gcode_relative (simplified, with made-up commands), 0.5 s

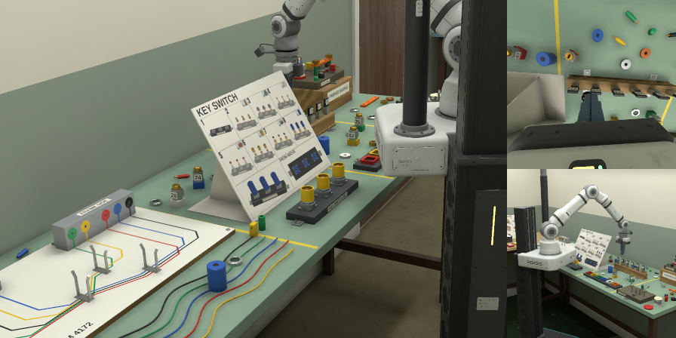R 436 449 149, 0 0 -100, 95 -31 0, 1. Base. Camera -1545 358 683, 93 10 -35, 8 -99 -6

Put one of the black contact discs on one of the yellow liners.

G91 G1 X-99.4 Y-98.6 Z10.7 A-0.2 B0.1 C-35.2 S0.2
